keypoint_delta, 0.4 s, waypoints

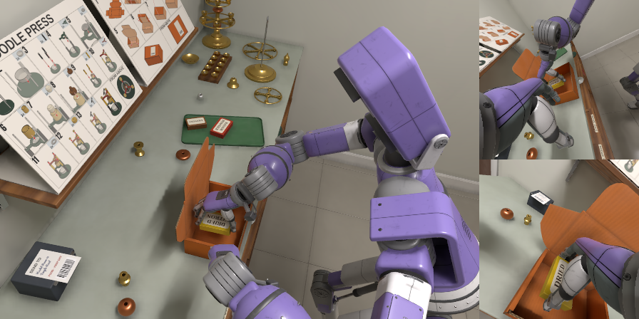R 4 886 643, 1 100 0, -97 1 25, 88, tips 14 -4 125, 21 100 126, 4 97 125, -13 96 122. L 37 792 426, 0 100 0, 9 0 -100, 75, tips 15 -2 124, 21 -92 125, 4 -91 125, -13 -92 122. Base. Camera 1000, 6 69 72, 100 -8 0

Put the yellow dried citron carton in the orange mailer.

R499500491483501506512499497t501515502i500496501m500499500r500498500 L500500500501499496500499505t500500500i500500500m500500500r500500500 B500500500
